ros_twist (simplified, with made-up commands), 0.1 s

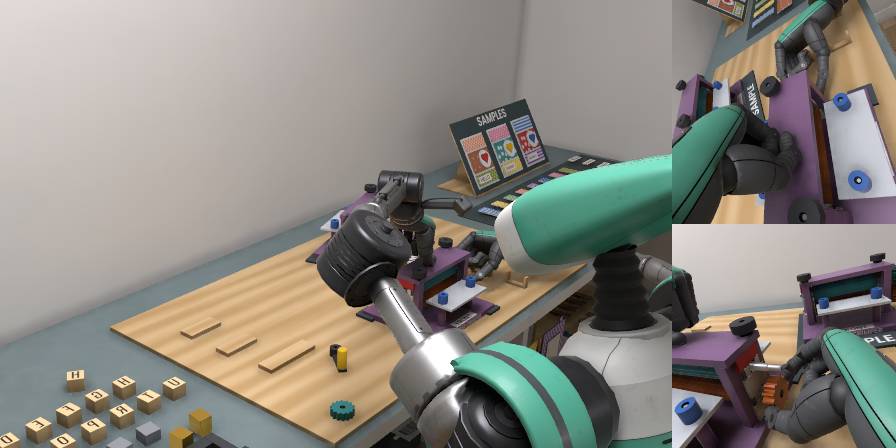R 662 -290 873, -8 83 -55, 93 26 26, 17, tips 14 25 124, 15 68 125, 7 45 63, -10 43 55, -22 42 51. L 634 -151 923, 1 -1 -100, -57 82 -1, 0, tips 34 -66 101, 21 -42 64, 5 -41 64, -10 -37 58, -22 -37 54. Base. Camera -420 806 1566, 75 -55 -37, -58 -81 2

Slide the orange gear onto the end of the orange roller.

right_twist: {linear: {x: -0.002, y: 0.022, z: 0.001}, angular: {x: 0.00, y: 0.00, z: 0.00}}
right_gripper: {position: 0.002}
right_thumb: {thumb_x: 0.000, thumb_y: 0.000, thumb_z: 0.000}
right_index: {index_x: 0.000, index_y: 0.000, index_z: 0.000}
right_middle: {middle_x: 0.000, middle_y: 0.000, middle_z: 0.000}
right_ring: {ring_x: 0.000, ring_y: 0.000, ring_z: 0.000}
right_little: {little_x: 0.000, little_y: 0.000, little_z: 0.000}
left_twist: {linear: {x: 0.000, y: 0.000, z: 0.000}, angular: {x: 0.00, y: 0.00, z: 0.00}}
left_gripper: {position: 0.000}
left_thumb: {thumb_x: 0.000, thumb_y: 0.000, thumb_z: 0.000}
left_index: {index_x: 0.000, index_y: 0.000, index_z: 0.000}
left_middle: {middle_x: 0.000, middle_y: 0.000, middle_z: 0.000}
left_ring: {ring_x: 0.000, ring_y: 0.000, ring_z: 0.000}
left_little: {little_x: 0.000, little_y: 0.000, little_z: 0.000}
cmd_vel: {linear: {x: 0.000, y: 0.000}, angular: {z: 0.00}}
